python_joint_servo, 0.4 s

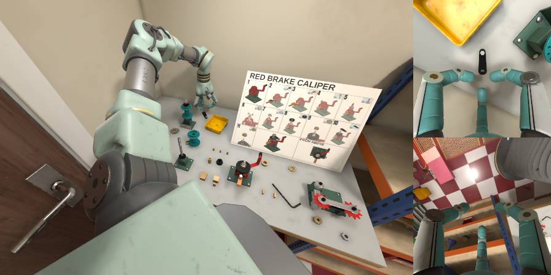R joints 110 72 -75 124 -127 151 100, 328 -360 235, 0 0 -100, 26 96 0, 55, tips 0 -35 147, 30 18 147, -31 18 147. L joints -51 118 16 68 -78 76 156, 443 624 40, 0 0 -100, -98 -20 0, 30, tips 0 23 133, 20 -11 132, -20 -12 133. Torso joints 319. Base. Head 55 46. Camera 71 67 505, 40 57 -72, 82 -57 0
right.servo_j([1.919, 1.263, -1.310, 2.159, -2.221, 2.634, 1.749])
right.gripper.move(0.055)
right.move_thumb(0.000, -0.035, 0.147)
right.move_index(0.030, 0.018, 0.147)
right.move_middle(-0.031, 0.018, 0.147)
left.servo_j([-0.886, 2.056, 0.281, 1.178, -1.360, 1.324, 2.725])
left.gripper.move(0.030)
left.move_thumb(0.000, 0.023, 0.133)
left.move_index(0.020, -0.011, 0.132)
left.move_middle(-0.020, -0.012, 0.133)
torso.move(0.319)
base.move(0.000, 0.000, 0.000)
head.move(0.960, 0.800)

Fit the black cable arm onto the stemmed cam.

right.move_index(0.030, 0.019, 0.147)
right.move_middle(-0.031, 0.018, 0.146)
left.servo_j([-0.996, 2.049, 0.317, 1.167, -1.321, 1.235, 2.757])
head.move(0.957, 0.800)
